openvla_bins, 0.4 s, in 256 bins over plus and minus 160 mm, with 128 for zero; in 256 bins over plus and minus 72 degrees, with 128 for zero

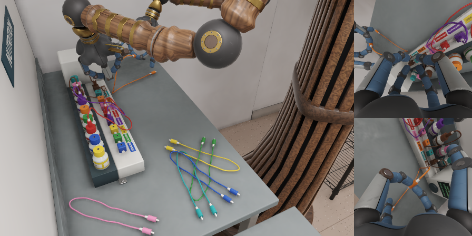R -180 -258 1171, -40 90 18, -73 -43 53, 6, tips 0 -14 162, 115 0 177, -3 12 161, -116 0 177. L -261 -171 1008, 5 44 89, 47 78 -42, 28, tips 0 24 179, 24 0 179, 0 -24 179, -24 0 179. Base. Camera 1562, 1 -78 -63

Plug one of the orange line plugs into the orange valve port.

123 129 92 112 81 101 0 128 128 128 128 128 128 128 128 128 128 128 128 170 110 148 148 110 103 37 128 128 128 128 128 128 128 128 128 128 128 128 128 128 128
